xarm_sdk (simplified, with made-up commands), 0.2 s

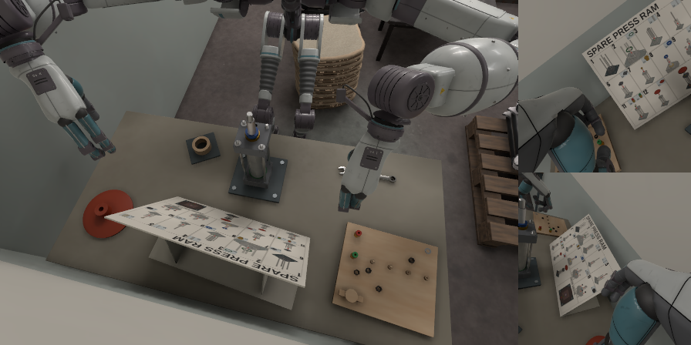R 718 -353 305, 0 0 -100, 80 60 0, 87, tips 21 4 153, 34 111 155, 10 111 155. L 732 217 175, 2 0 -100, -98 18 -2, 8, tips 24 -38 134, 27 -79 135, 9 -54 92. Base. Camera 999 88 789, -42 -13 -90, -16 98 -6
right.set_servo_cartesian([718.0, -353.2, 304.7, -180.0, 0.2, 127.2])
right.set_gripper_position(621)
right.move_thumb(21.5, 4.2, 153.3)
right.move_index(33.9, 111.4, 154.6)
right.move_middle(9.6, 111.5, 154.6)
left.set_servo_cartesian([732.4, 217.5, 174.7, -179.0, 0.5, -100.1])
left.set_gripper_position(58)
left.move_thumb(23.5, -37.8, 133.7)
left.move_index(26.5, -78.7, 135.1)
left.move_middle(8.8, -54.1, 92.5)
base.move(0.0, 0.0, 0.0)

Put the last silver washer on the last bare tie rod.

right.set_servo_cartesian([718.1, -353.3, 304.2, -179.9, 0.2, 127.2])
right.set_gripper_position(619)
right.move_thumb(21.5, 4.5, 153.3)
right.move_index(33.9, 111.8, 154.5)
right.move_middle(9.5, 112.0, 154.6)
left.set_servo_cartesian([745.5, 266.0, 148.7, -179.0, 0.5, -90.6])
left.set_gripper_position(56)
left.move_thumb(23.6, -38.2, 133.7)
left.move_index(26.6, -78.8, 135.1)
left.move_middle(8.8, -54.2, 92.6)
